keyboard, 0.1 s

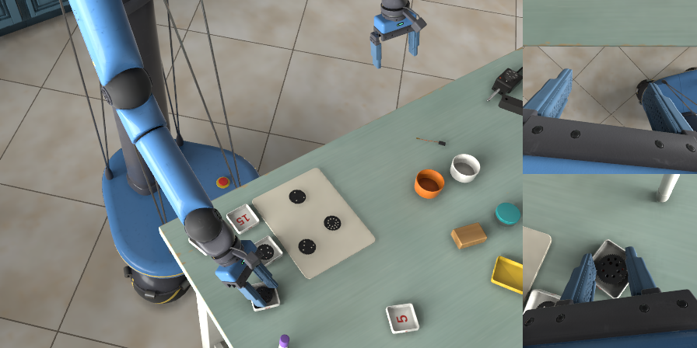R 50 1315 596, 59 73 -34, -50 0 -87, 41. L 384 1192 1206, 17 97 -19, -92 9 -37, 94. Base. Camera 1342, 3 82 57, 100 -3 0

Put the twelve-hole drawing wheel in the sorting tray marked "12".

R> x4
